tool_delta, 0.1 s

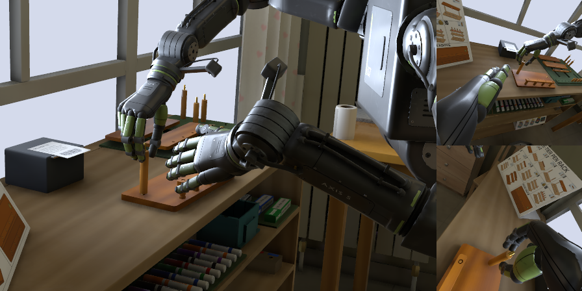R -118 370 1305, -2 100 -5, -55 -5 -83, 25, tips 15 27 124, 24 67 126, 7 67 125, -10 40 66, -21 39 59. L 49 312 1043, 35 57 74, 92 -7 -38, 30, tips 56 -104 75, 26 -144 96, 5 -154 102, -17 -144 97, -39 -121 88. Base. Camera 469, 2 26 97, 100 -6 0

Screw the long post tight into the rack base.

R500499500500501479499t500500500i501500500m500500500r500500500l500500500 L500500500500500500499t500500500i500501500m500500500r500500500l499498497 B500500500
